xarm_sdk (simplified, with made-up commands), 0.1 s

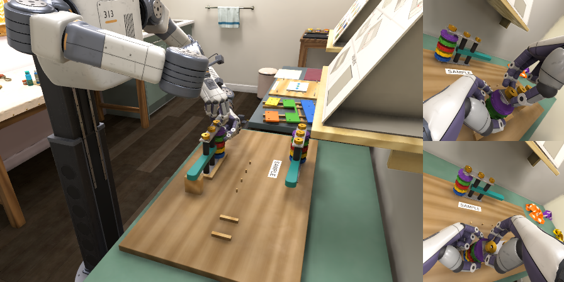R 370 118 160, 0 0 -100, 87 -50 0, 27, tips 16 25 124, 24 68 125, 7 67 125, -10 42 58, -22 41 52. L 374 122 103, -23 -91 -34, -97 24 0, 32, tips 15 -14 124, 15 -77 125, 6 -45 63, -10 -43 56, -22 -42 51. Base. Camera 687 -747 567, -32 83 -46, 93 36 -1
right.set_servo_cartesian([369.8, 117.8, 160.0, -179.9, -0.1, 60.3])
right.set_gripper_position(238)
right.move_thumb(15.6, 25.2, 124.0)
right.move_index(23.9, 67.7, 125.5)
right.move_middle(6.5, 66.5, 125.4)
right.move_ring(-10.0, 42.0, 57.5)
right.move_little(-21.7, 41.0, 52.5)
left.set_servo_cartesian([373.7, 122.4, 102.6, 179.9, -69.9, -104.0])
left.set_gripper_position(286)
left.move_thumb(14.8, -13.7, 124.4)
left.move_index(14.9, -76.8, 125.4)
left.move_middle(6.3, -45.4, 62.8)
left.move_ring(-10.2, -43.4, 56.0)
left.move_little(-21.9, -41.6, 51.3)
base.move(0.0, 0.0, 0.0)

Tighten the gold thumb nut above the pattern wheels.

right.set_servo_cartesian([369.8, 117.4, 159.9, -179.9, -0.1, 61.6])
right.set_gripper_position(243)
right.move_thumb(15.6, 25.4, 124.0)
right.move_index(23.8, 67.8, 125.4)
right.move_middle(6.5, 68.5, 125.4)
right.move_ring(-10.0, 41.0, 59.5)
right.move_little(-21.2, 40.0, 54.5)
left.set_servo_cartesian([373.9, 122.0, 102.5, 179.8, -69.7, -103.9])
left.set_gripper_position(156)
left.move_thumb(14.7, -29.2, 122.4)
left.move_index(16.2, -62.4, 123.2)
left.move_middle(6.3, -45.4, 62.7)
left.move_ring(-10.3, -43.4, 55.9)
left.move_little(-21.4, -41.8, 52.0)
base.move(0.0, 0.1, 0.0)
